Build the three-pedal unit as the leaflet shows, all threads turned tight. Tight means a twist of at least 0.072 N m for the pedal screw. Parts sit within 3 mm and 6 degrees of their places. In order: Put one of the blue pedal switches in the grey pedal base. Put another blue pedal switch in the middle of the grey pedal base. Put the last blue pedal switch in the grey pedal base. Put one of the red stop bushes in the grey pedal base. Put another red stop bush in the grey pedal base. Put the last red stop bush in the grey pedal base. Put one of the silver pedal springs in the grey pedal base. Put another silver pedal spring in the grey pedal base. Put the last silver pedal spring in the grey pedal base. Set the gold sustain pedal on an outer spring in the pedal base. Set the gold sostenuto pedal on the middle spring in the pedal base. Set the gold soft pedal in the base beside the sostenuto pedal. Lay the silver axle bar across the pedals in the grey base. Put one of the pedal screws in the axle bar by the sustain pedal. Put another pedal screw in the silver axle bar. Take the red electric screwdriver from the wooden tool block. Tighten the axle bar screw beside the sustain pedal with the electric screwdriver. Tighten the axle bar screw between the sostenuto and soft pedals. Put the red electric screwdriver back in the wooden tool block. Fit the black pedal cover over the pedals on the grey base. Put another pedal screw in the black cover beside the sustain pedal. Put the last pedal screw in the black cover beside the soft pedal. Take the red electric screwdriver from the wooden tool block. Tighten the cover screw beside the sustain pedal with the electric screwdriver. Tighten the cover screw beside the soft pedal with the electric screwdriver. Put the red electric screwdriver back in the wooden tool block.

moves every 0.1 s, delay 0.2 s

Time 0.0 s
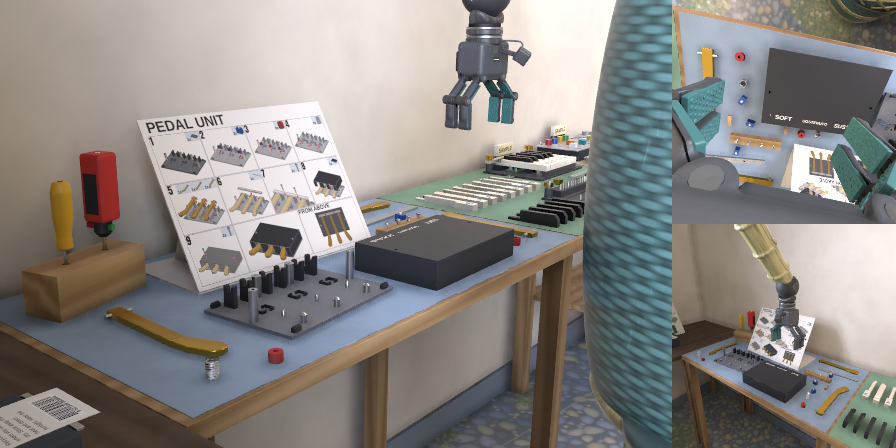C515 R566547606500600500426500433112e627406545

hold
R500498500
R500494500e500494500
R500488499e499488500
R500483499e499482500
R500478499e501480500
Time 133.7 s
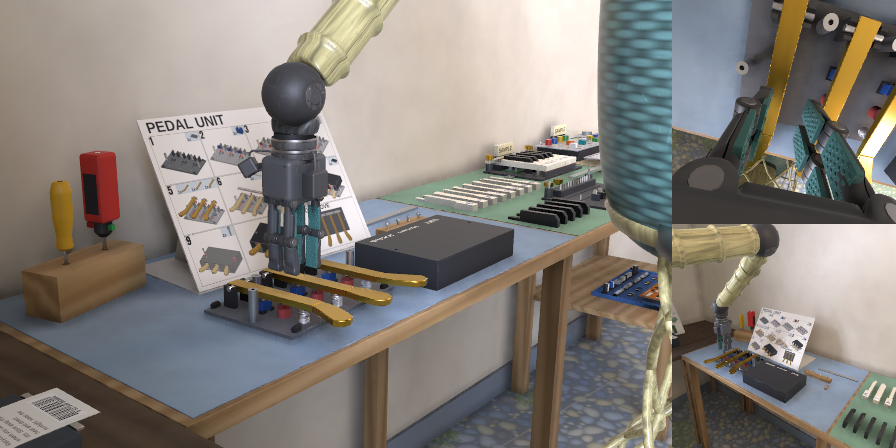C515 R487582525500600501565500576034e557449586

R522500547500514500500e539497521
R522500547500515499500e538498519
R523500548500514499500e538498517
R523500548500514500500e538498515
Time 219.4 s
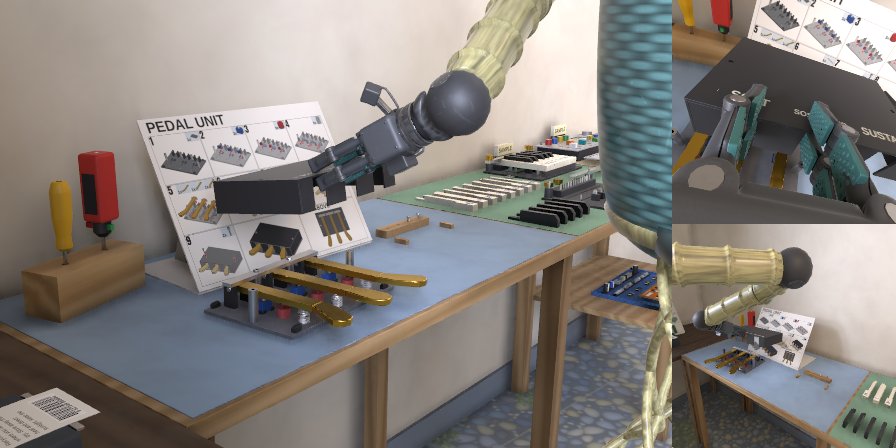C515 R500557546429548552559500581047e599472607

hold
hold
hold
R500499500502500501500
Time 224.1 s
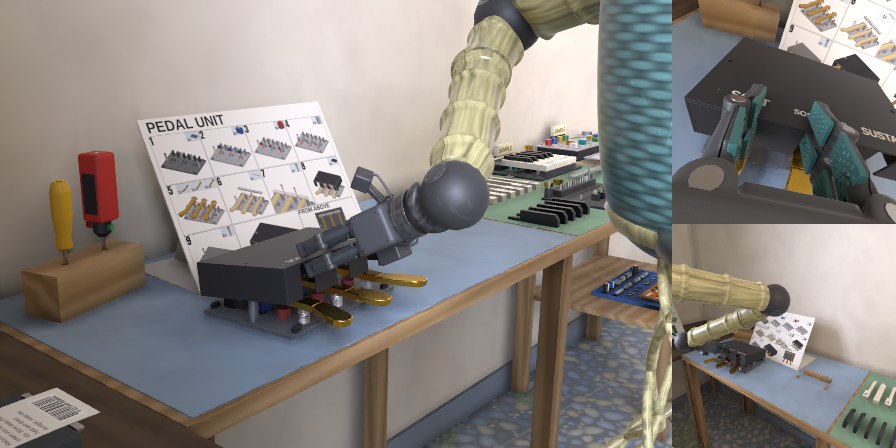C515 R497581522429548552559500580047e573500594

R500505499501500501500
R500505499502500501500
R500505499
R500505499
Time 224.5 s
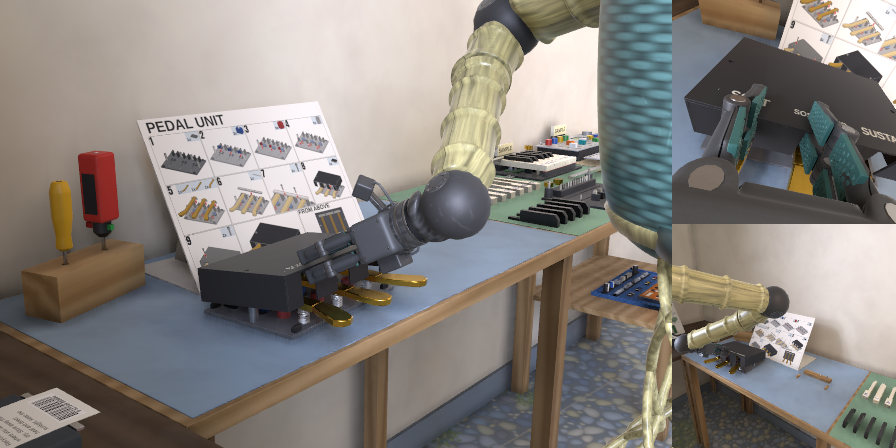C515 R497584522429547553560500580047e573502593

R500504499501500501500
R501504499
R502503499
R503502498502499501500
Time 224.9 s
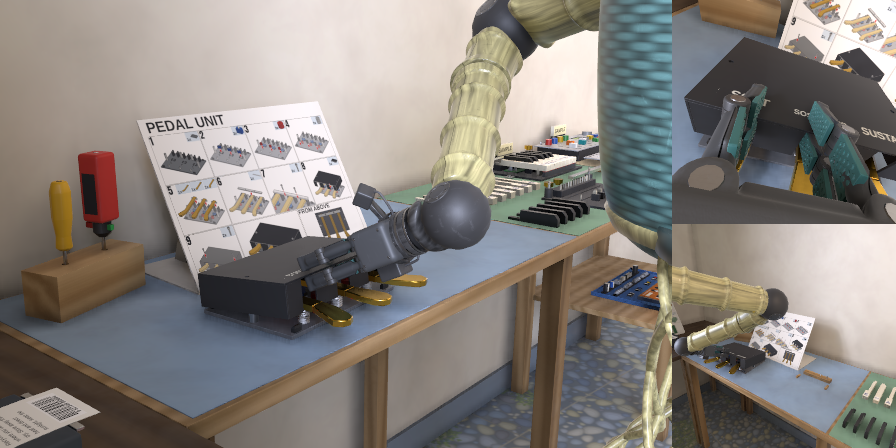C515 R497586522429546553560500580047e572504592

R503501498
R503501498
R502500498
R502500498
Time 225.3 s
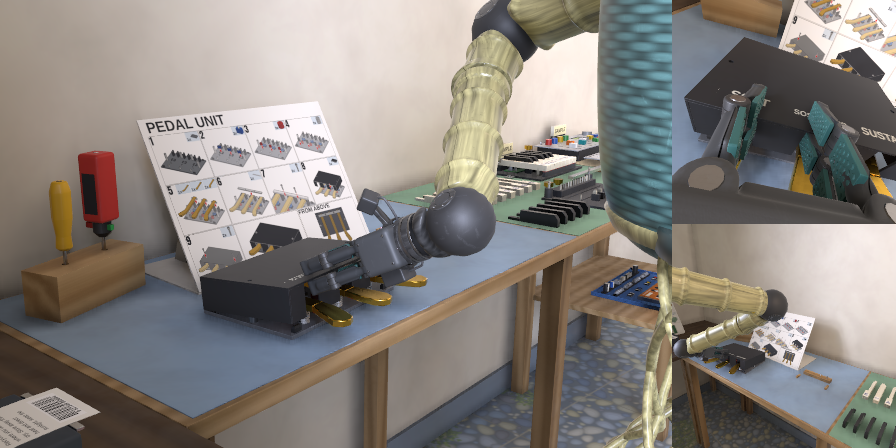C515 R498587521428545553559499581047e572505592

hold
hold
R501500499501500500500
R501501499
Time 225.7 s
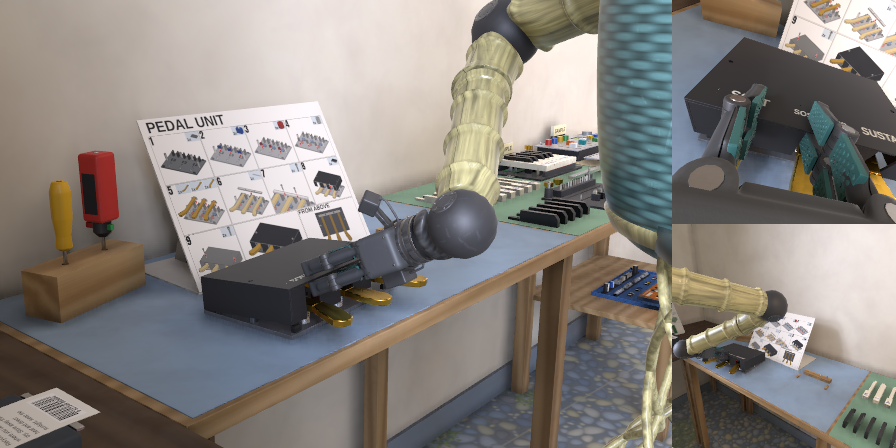C515 R498588521428544553559499581047e572506591

R501502499501500501500
R500502500500500500510
R500501500500500500506
hold
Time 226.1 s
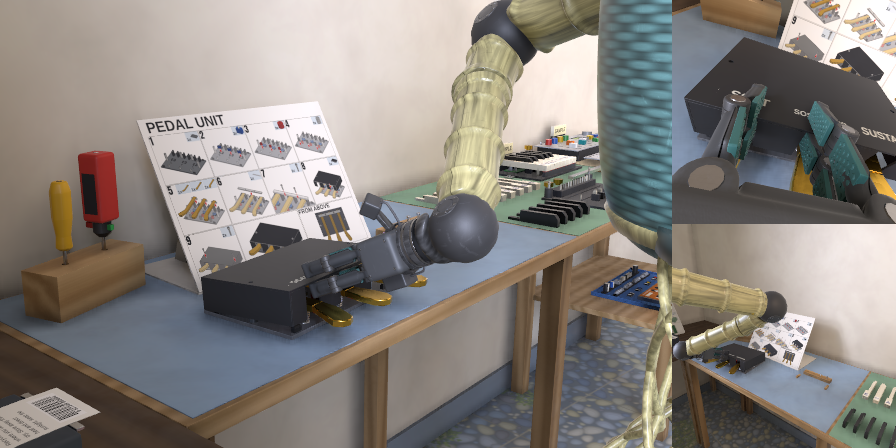C515 R499589521427543554559499581047e572507591

hold
hold
R501501499501500501500
R502503498501500502500
R504503497501500502500
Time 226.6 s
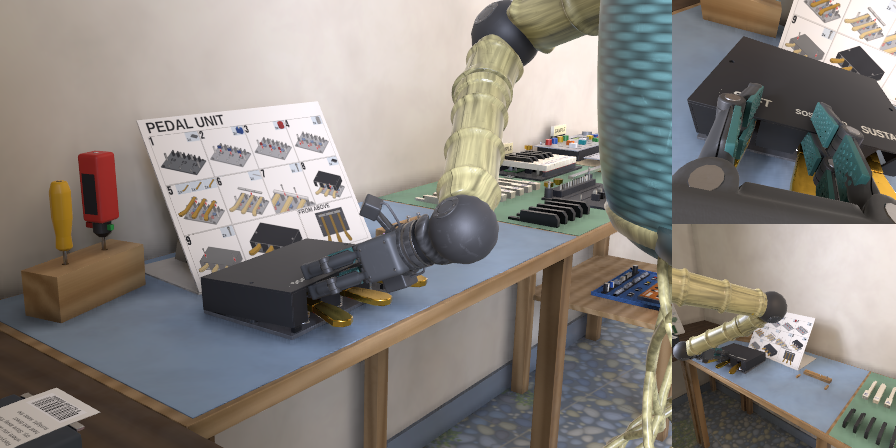C515 R499589521427543554559499581053e572507591

R506502496
R507502495
R508501494
R510497493
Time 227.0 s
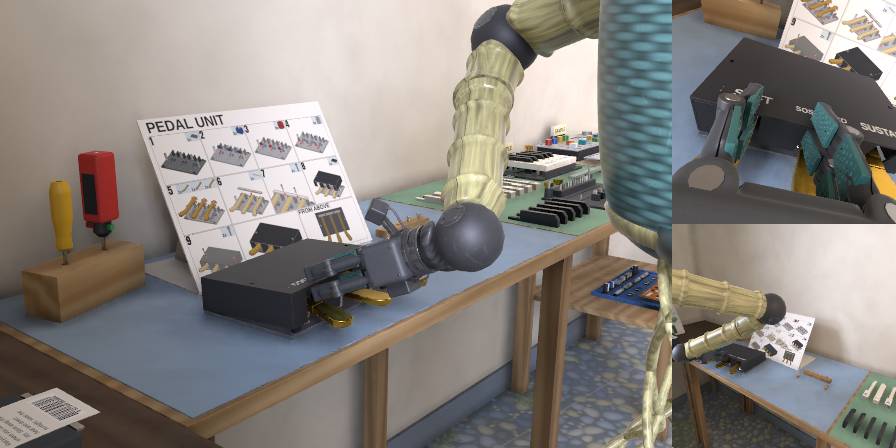C515 R500589520426540554559500581053e571509590

R511493492
R510490493
R508491494
R505495496
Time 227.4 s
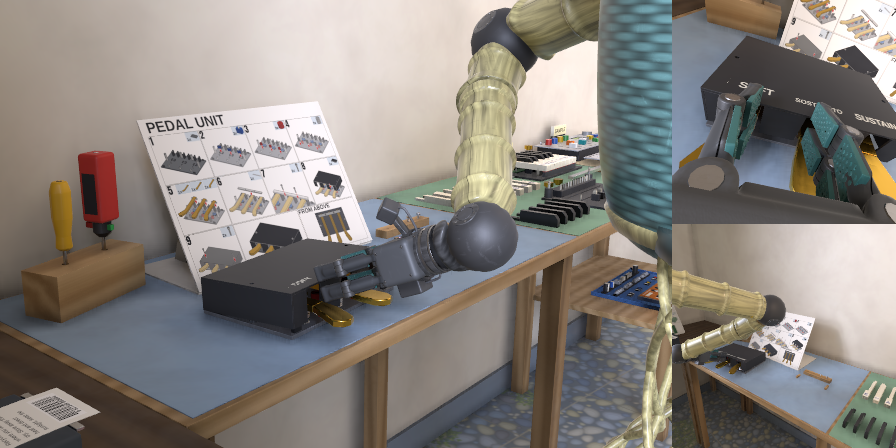C515 R504588517426540554559500581053e571510590

hold
hold
hold
R500493501
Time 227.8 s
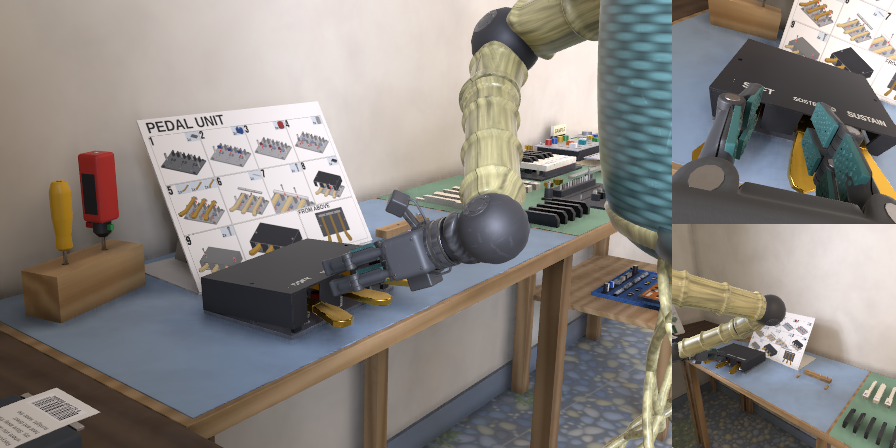C515 R506586515426541554559499581053e572510590

R500487503500500499500
R500486510495500492500e511477513
R500489518489500484500e523464522
R501493525484500479500
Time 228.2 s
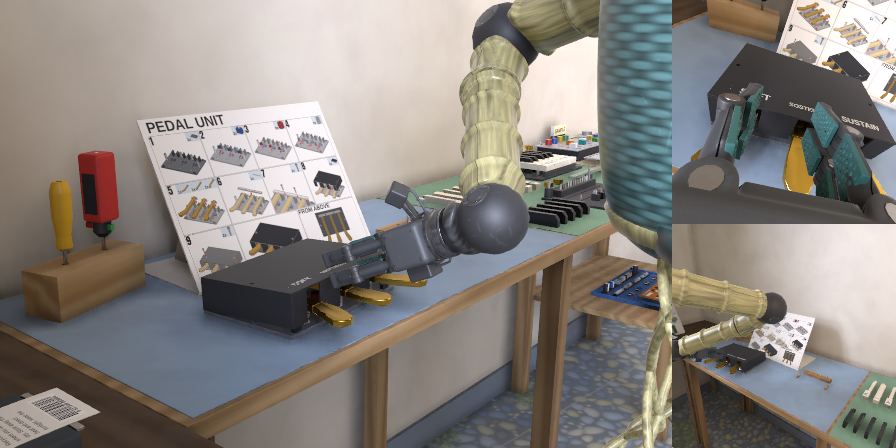C515 R506582516427543554559499581053e572508591

R502499529482500476500
R502501531481500475500
R502501530481500475500
R502500529481501475500e527464512
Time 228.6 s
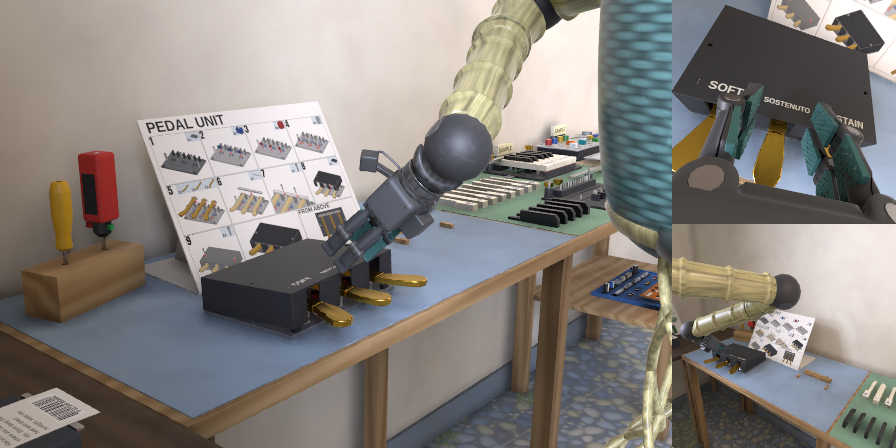C515 R507581528447574541559498581053e585491601

R501500529481501475500e523474509
R501500529481500476500e517480506
R502501528482500477500e509486503
R500502520487500483500
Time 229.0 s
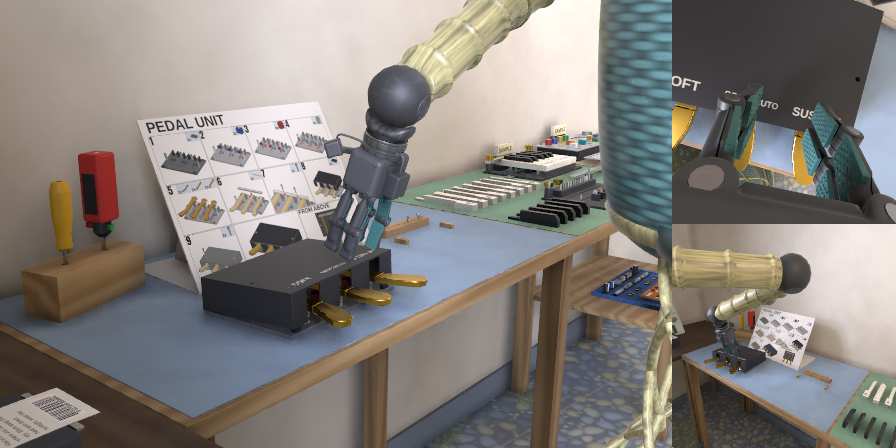C515 R508581540479596517560499580053e597476607

R499506511493500491500
R501506504497500496500
hold
hold
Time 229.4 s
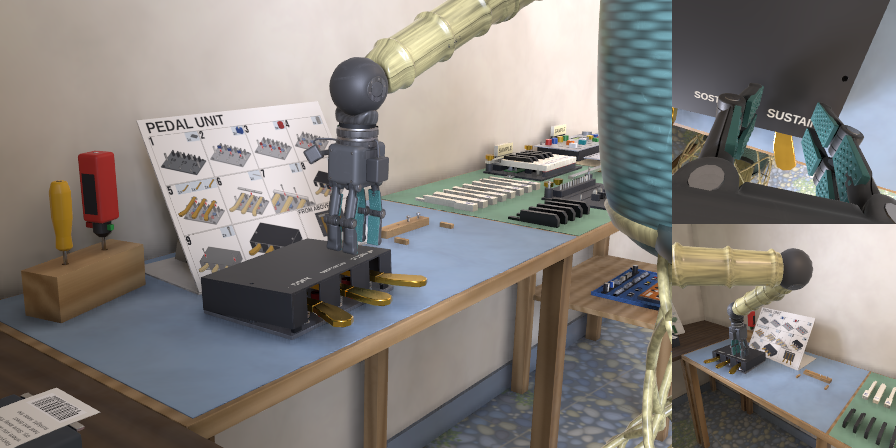C515 R508583548499600501560500580053e599473607

hold
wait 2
R498501501
R496504503
R495506504
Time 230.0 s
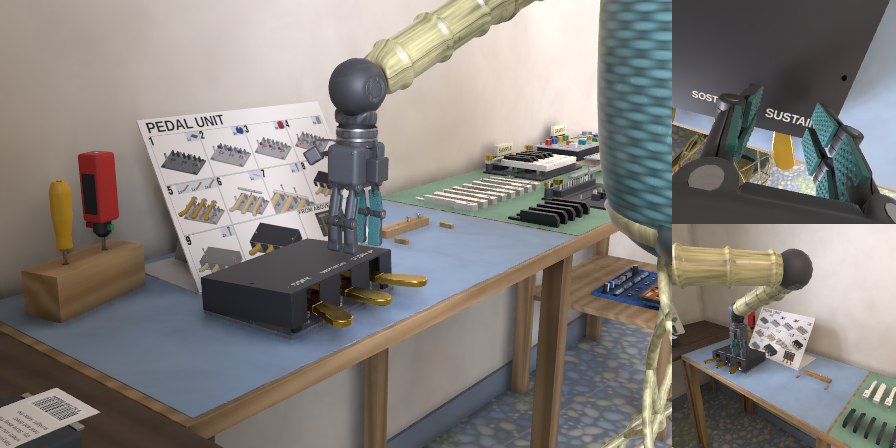C515 R508583548500600500560500580053e599473607

R497505502
R499503500
R500503499
R500503499
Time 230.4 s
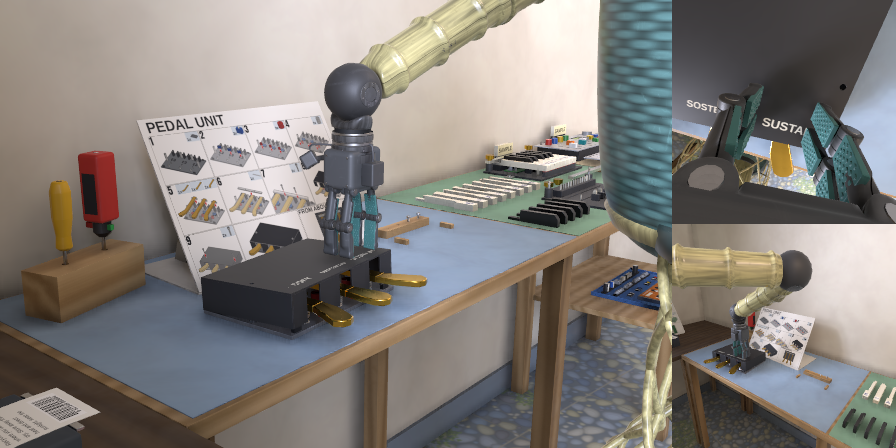C515 R507585549500600500560500580053e598474607

R499503500
R499502500
R500503499
R501503498
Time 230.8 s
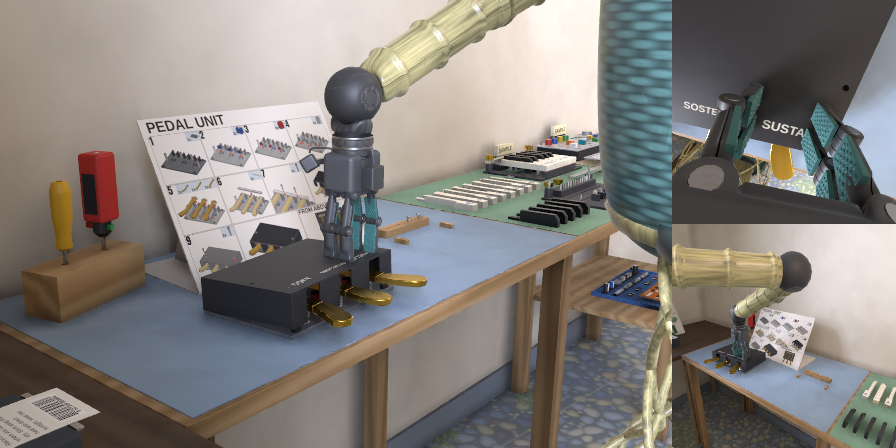C515 R507586549500600500560500580053e598475607

R501503498500501500500
R501503498
R501503497
R501502497
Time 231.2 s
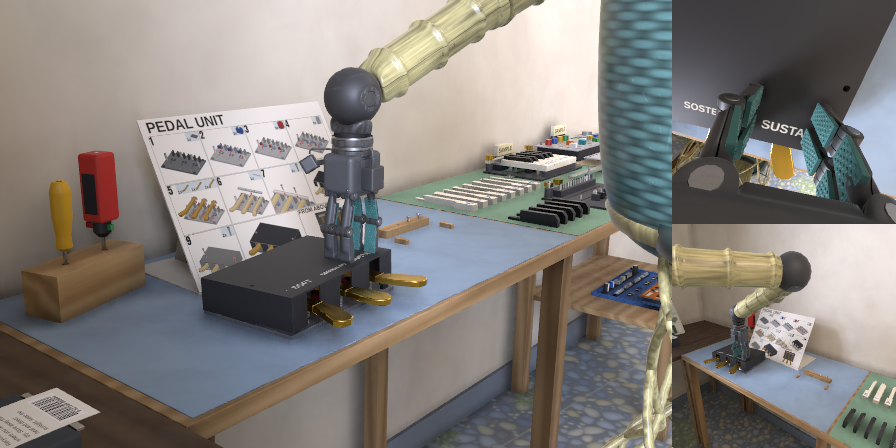C515 R507586549500600501560499580054e597475607

R501503497499501501500
R501503497
hold
hold
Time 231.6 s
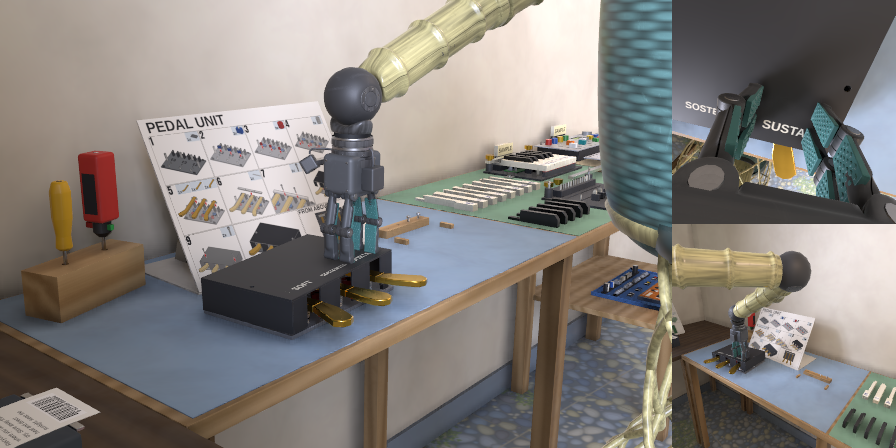C515 R507586548500600501560499580054e597475607

hold
R501502498
hold
R501503498
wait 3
R502503497
hold
R502503496
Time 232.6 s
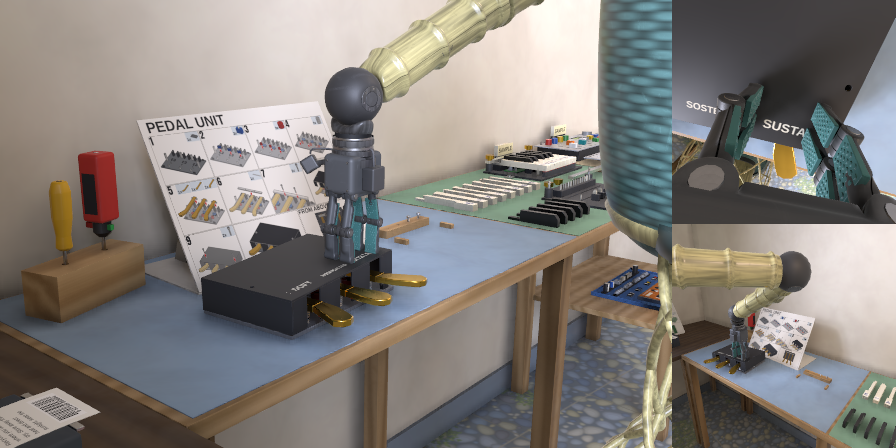C515 R507586548500600501561499580054e597475607

R502503496
R502502496
R501500498
R501501498
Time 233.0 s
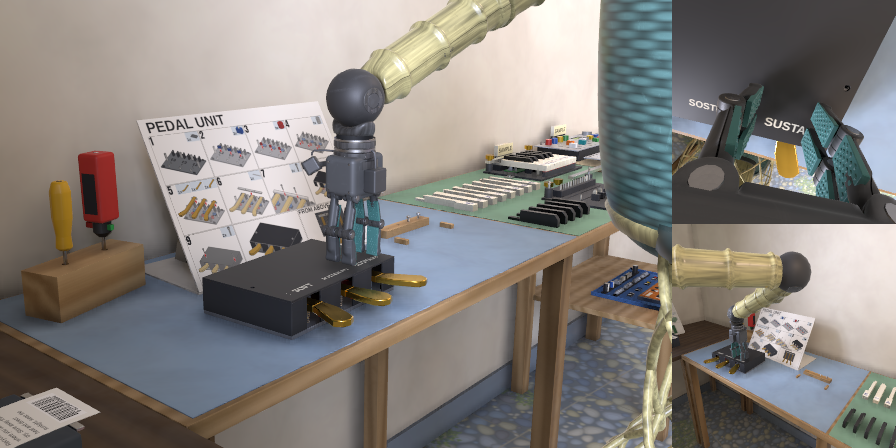C515 R508587547500600500561500579053e597475607

R501502498
R500503498
R500503499
R500503500
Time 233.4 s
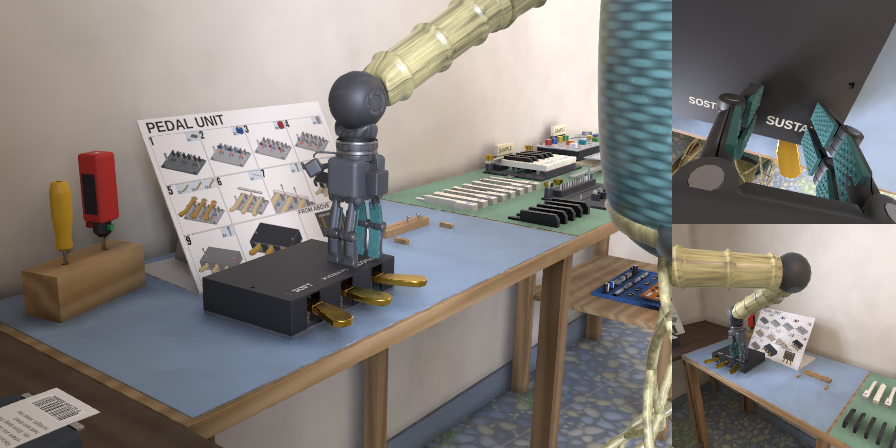C515 R508588546500600500561500579053e597476607

R500503500
hold
hold
R500503500500500500500
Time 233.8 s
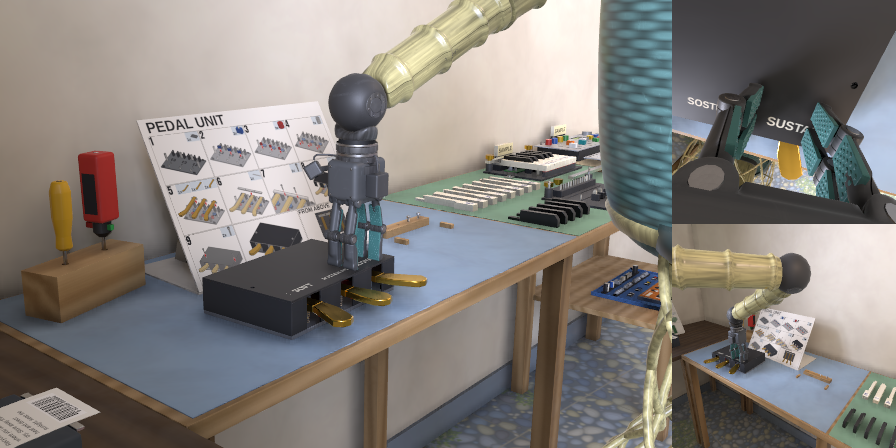C515 R508588546500600500561500579054e597476607

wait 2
R500499500
R500497500
R500492500
R500487500
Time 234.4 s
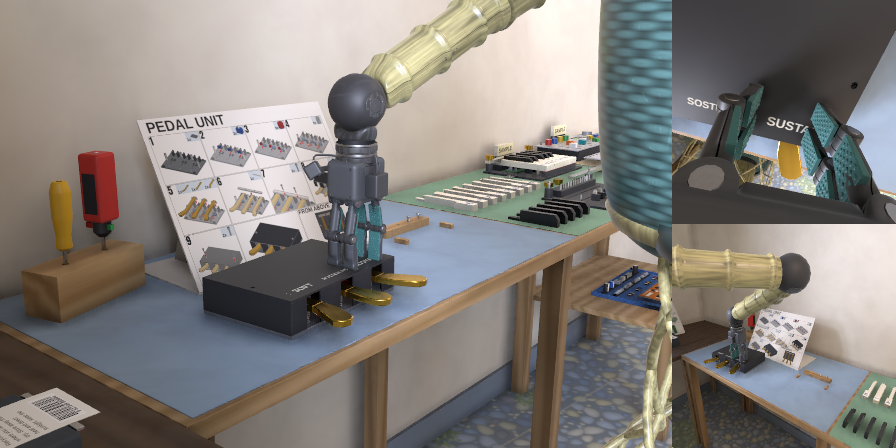C515 R508588546500600500561500579053e596476607

R500485500
R501486503500500500497
R505488515
R510489529500501500500
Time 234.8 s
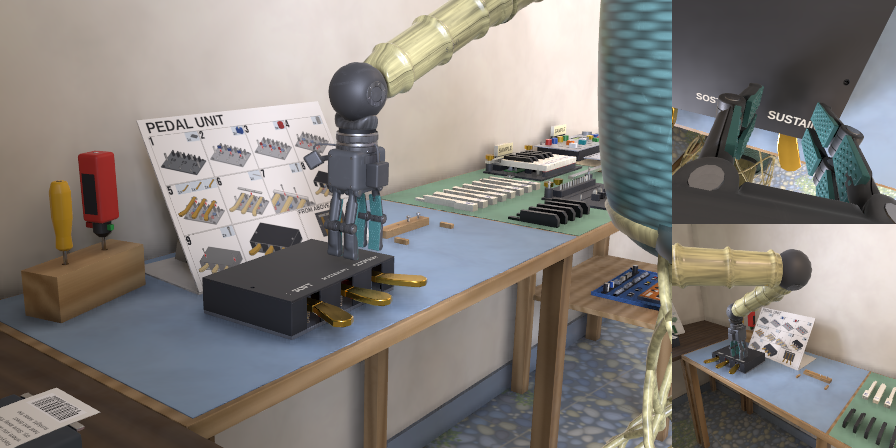C515 R508584546500600500561500579053e598473607

R514495540
R515501546500501500496e534500507
R515504549e534502506
R516504548e532501504
